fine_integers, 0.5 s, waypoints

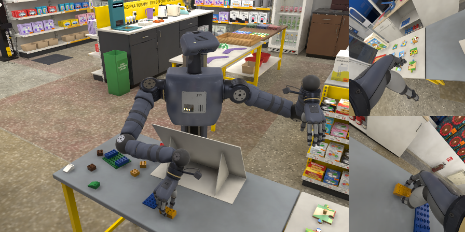R 595 -94 21, -1 0 -100, 80 -60 0, 13, tips 15 28 124, 20 68 125, 7 43 71, -10 40 63, -21 39 57. L 382 477 260, 0 0 -100, -100 0 0, 96, tips 15 12 123, 21 -106 124, 4 -106 125, -13 -107 122, -28 -104 102. Base. Camera 1489 22 907, -89 -8 -45, -8 100 -2
59452,-9442,2123,-28113,-13977,86,1252,1491,2808,12384,2040,6796,12542,659,4324,7108,-997,3996,6258,-2104,3947,5659,38158,47692,25971,22212,-22211,0,9600,1504,1199,12308,2111,-10566,12423,401,-10620,12530,-1256,-10690,12154,-2816,-10437,10222,0,0,0

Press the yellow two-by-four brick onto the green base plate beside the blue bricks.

59418,-9445,5635,-28111,-13981,76,0,1922,5532,11373,2004,3971,11429,661,4331,6607,-995,3999,5918,-2094,4002,5345,38148,47686,25980,22219,-22212,5,9600,1503,1197,12309,2112,-10565,12424,401,-10619,12530,-1257,-10691,12154,-2817,-10436,10223,10,0,-3
